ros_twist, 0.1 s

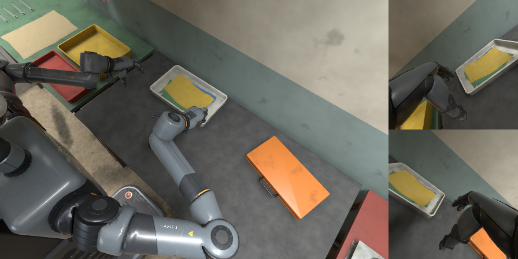R 529 -125 204, 16 0 -99, 99 1 16, 89, tips 16 -6 124, 28 100 125, 6 99 125, -13 41 66. L 526 247 201, 16 0 -99, -99 -1 -16, 88, tips 17 5 124, 28 -99 125, 6 -98 125, -13 -40 67. Base. Camera 194 -430 977, 36 32 -88, 67 -74 0

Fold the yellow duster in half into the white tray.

right_twist: {linear: {x: -0.066, y: -0.033, z: 0.013}, angular: {x: 0.00, y: 0.00, z: 0.00}}
right_gripper: {position: 0.096}
right_thumb: {thumb_x: 0.004, thumb_y: -0.017, thumb_z: -0.001}
right_index: {index_x: 0.002, index_y: 0.020, index_z: 0.001}
right_middle: {middle_x: 0.000, middle_y: 0.018, middle_z: 0.000}
right_ring: {ring_x: 0.000, ring_y: 0.000, ring_z: 0.000}
left_twist: {linear: {x: -0.069, y: 0.019, z: 0.007}, angular: {x: 0.01, y: 0.03, z: 0.00}}
left_gripper: {position: 0.096}
left_thumb: {thumb_x: 0.000, thumb_y: 0.018, thumb_z: -0.006}
left_index: {index_x: 0.002, index_y: -0.017, index_z: -0.005}
left_middle: {middle_x: 0.000, middle_y: -0.013, middle_z: -0.005}
left_ring: {ring_x: 0.000, ring_y: 0.000, ring_z: 0.000}
cmd_vel: {linear: {x: 0.000, y: 0.000}, angular: {z: 0.00}}
